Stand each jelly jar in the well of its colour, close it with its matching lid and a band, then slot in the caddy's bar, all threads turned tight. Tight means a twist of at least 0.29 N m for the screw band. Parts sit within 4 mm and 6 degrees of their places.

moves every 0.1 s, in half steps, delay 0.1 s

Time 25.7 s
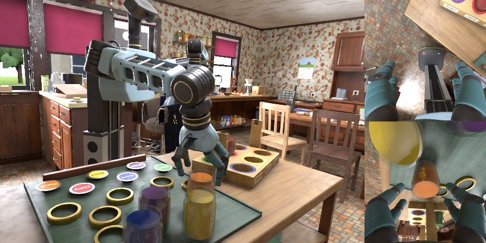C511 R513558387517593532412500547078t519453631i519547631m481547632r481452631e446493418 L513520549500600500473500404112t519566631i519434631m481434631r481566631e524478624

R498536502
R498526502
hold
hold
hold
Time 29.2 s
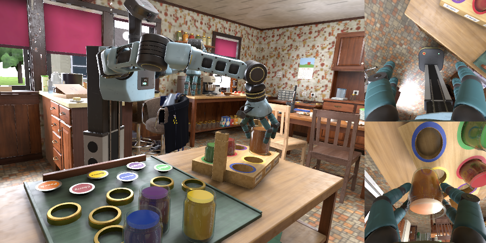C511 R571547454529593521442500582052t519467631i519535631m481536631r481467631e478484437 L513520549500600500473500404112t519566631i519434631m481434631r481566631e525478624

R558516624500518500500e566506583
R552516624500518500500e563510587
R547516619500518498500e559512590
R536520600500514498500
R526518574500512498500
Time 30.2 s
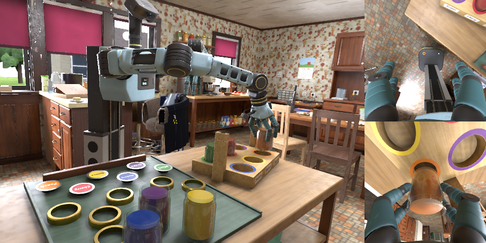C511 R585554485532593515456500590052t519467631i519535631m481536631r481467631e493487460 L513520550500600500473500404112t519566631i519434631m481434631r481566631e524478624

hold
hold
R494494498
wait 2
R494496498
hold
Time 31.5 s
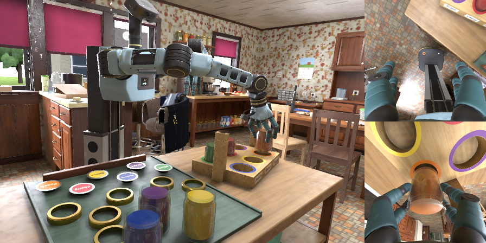C511 R585556485532593516456500590052t519467631i519535631m481536631r481467631e493488459 L513520550500600500473500404112t519566631i519434631m481434631r481566631e524478624

R496524500
R496526500
R496528500
R498532500
R496526500
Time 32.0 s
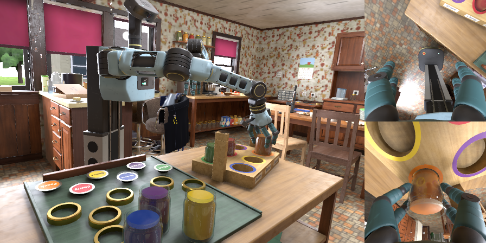C511 R585562485532593516456500590052t519467631i519536631m481536631r481467631e494492460 L513520550500600500473500404112t519566631i519434631m481434631r481566631e524478624

R496516500t499521495i501467490m501467490r501530491
R496508500i501467490m501467490r501530491
Ri501467490m501467490r501530491
Ri501467490m501467490r501530491
Ri501467490m501467490r501530491
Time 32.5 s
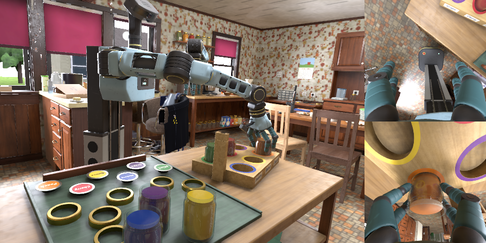C511 R585565485532593516456500590052t519467631i519535631m481536631r481467631e494493461 L513520550500600500473500404112t519566631i519434631m481434631r481566631e524478624

Ri501467490m501467490r501530491
R496502500t499516497i501474494m501475494r501523494
R496504500t500505499i500491499m500491499r500508499
R496506500t500499500i500501500m500501500r500499500
R496502500t500497500i500503500m500503500r500497500
R496494500t500496500i500505500m500505500r500496500
R496474500t500487500i500513500m500513500r500487500
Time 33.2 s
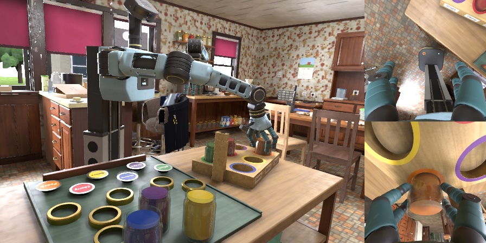C511 R585565485532593516456500590057t519464631i519538631m481538631r481463631e494494461 L513520550500600500473500404112t519566631i519434631m481434631r481566631e525478624

R496450498t500487500i500510500r500487500
R489434489500502500500t500492501i500506500m500506500r500492500
R480426471500504500500
R464434445500510500500t500501500
R448444418500514502500
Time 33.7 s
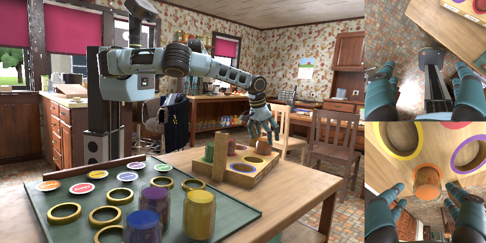C511 R582553481533593514458501591078t519453631i519547631m481548631r481452631e491485454 L513520550500600500473500404112t519566631i519434631m481434631r481566631e524478624

R436456401500518504500
R430460391500518504500
R430464391498518504500e432466429
R430464391498518504500e431468437
R430464391498520504500
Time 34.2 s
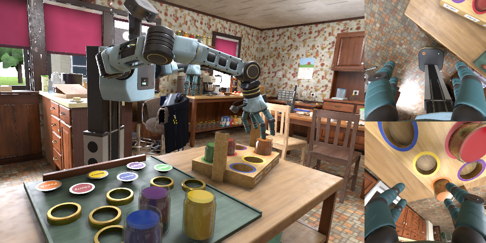C511 R570545461533594510470500595078t519453631i519547631m481548631r481452631e479478440 L513520550500600500473500404112t519566631i519434631m481434631r481566631e524478624

R430464391500520506500
R430464391500520506500
R430466391500518506500
R429468389498520504500
R429474389498520504500
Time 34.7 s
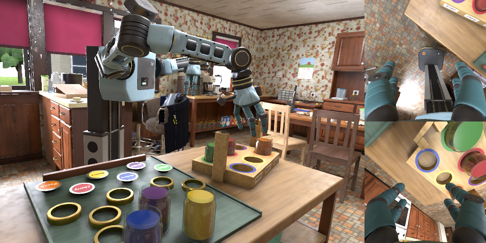C511 R554536435532595505485499599078t519453631i519547631m481548631r481452631e460474426 L513520550500600500473500404112t519566631i519434631m481434631r481566631e524478624

R429486389498520504500
R429498387498520506500
R429508387498520506500
R429516389498520504500
R430524391498520504500
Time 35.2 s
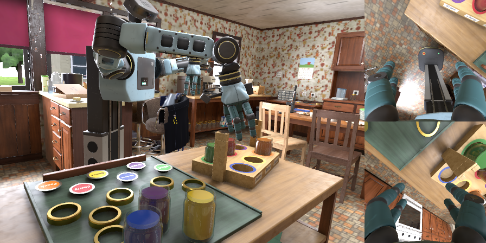C511 R539536410529596501499500600078t519453631i519547631m481548631r481452631e447478420 L513520549500600500473500404112t519566631i519434631m481434631r481566631e524478624

R430528391498520504500
R430532393500520504500
R432532393500520504500
R432532393500520504500
R432530393498520504500
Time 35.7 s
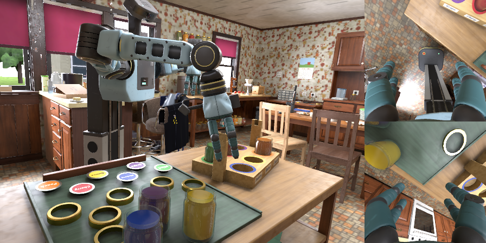C511 R524543386527596497514499599078t519453631i519547631m481548631r481452631e439483418 L513520549500600500473500404112t519566631i519434631m481434631r481566631e524478624

R432530397498518504500
R436528403498518504500
R446526418498516502500
R459524439498512502500
R475516466
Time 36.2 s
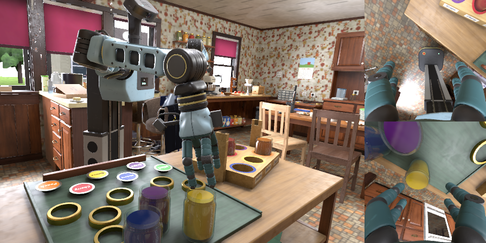C511 R511549366524597494526499596078t519453631i519547631m481548631r481452631e438487417 L513520549500600500473500404112t519566631i519434631m481434631r481566631e524478624

hold
hold
hold
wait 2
R500498504
R500498506
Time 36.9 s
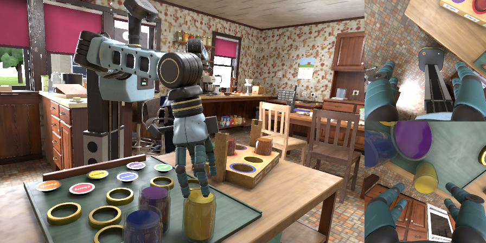C511 R510551364523597494527500596078t519453631i519547631m481548631r481452631e439487417 L513520549500600500473500404112t519566631i519434631m481434631r481566631e524478624

R500498506
hold
hold
R498512504
R498526504
R498540502
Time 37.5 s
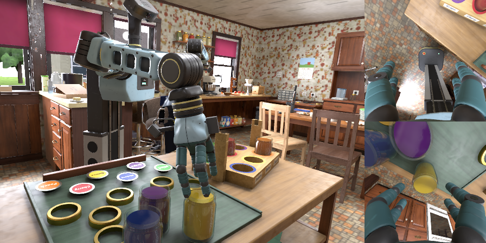C511 R510552365523597494527500596078t519453631i519547631m481548631r481452631e439488417 L513520549500600500473500404112t519566631i519434631m481434631r481566631e524478624

R498548502
R496550502
R498548504
R498536502
R498526504
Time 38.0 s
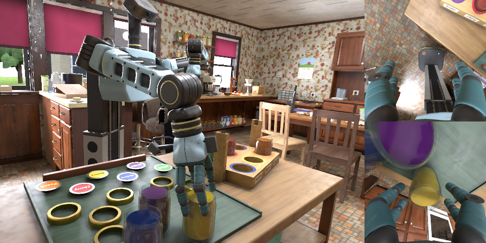C511 R510561365523597494527500596078t519453631i519547631m481548631r481452631e441490417 L513520549500600500473500404112t519566631i519434631m481434631r481566631e524478624

hold
R498504504
hold
hold
R498498502500504500500t500506500i500495500m500495500r500506500
Rt500512500i500489500m500489500r500512500
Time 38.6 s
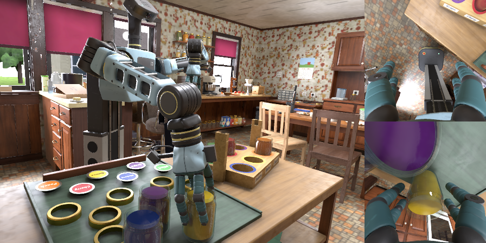C511 R510565365523597494527500596077t519453631i519547631m481548631r481453631e442492418 L513520549500600500473500404112t519566631i519434631m481434631r481566631e524478624

R498498502500506500500t500512500i500489500r500512500
R498496504500506500500t500512500i500489500m500489500r500512500
R498496504500506500500t500505500i500489500m500489500r500511500
R498496504500506500500t499500500i500499500m500494500r500501500
R498494504t500508499i500487498m500488498r500512498
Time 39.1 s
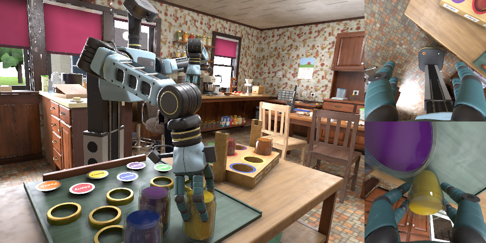C511 R510565365523597493531500595055t519465631i519536632m481536632r481465631e441491417 L513520549500600500473500404112t519566631i519434631m481434631r481566631e524478624

R498490504t500517496i500474494m500476494r500525494
R503476512t500524494i500465489m500467490r500535489
R512460525
R528450554
R542446579
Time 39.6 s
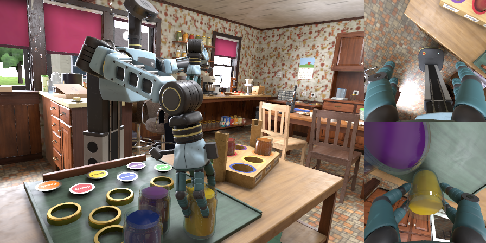C511 R512562367523597493533500594052t519467631i519535631m481535631r481467631e440490417 L513520549500600500473500404112t519566631i519434631m481434631r481566631e524478624

R552448598500498498500
R558450606
R560454610
R561456612500498500500
R561456612
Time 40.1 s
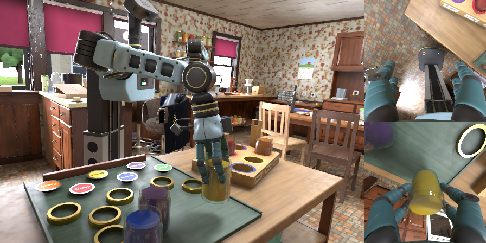C511 R524552387523597492532500595052t519467631i519535631m481535631r481467631e440486418 L513520549500600500473500404112t519566631i519434631m481434631r481566631e524478624

R561456612e545470513
R561458612502498500500
R561462612502496500500
R561472612
R563480614
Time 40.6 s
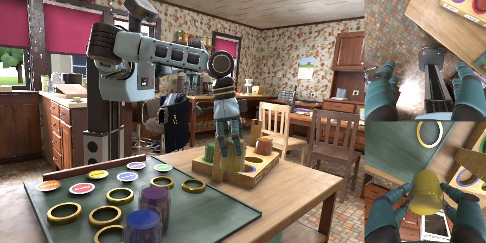C511 R538544410523597492531500595052t519467631i519535631m481535631r481467631e450480421 L513520549500600500473500404112t519566631i519434631m481434631r481566631e525478624

R563492614
R563502614500498498500
R563512614
R561520614
R561524614500498500500e582502556
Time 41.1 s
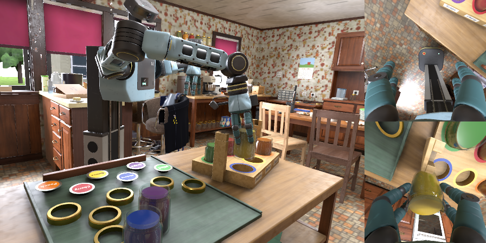C511 R552545434523597492530500595052t519467631i519535631m481535631r481467631e466478428 L513520549500600500473500404112t519566631i519434631m481434631r481566631e525478624

R561524612e581504562
R560524610e579510568
R556522604502498498500e573514569
R547522585
R533520564
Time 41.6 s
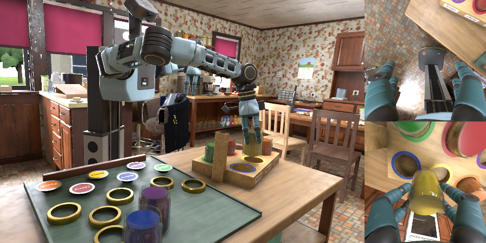C511 R566551458523597493529500596052t519467631i519535631m481535631r481467631e482480442 L513520550500600500473500404112t519566631i519434631m481434631r481566631e525478624

R517514535500498498500
R505504516
hold
hold
hold
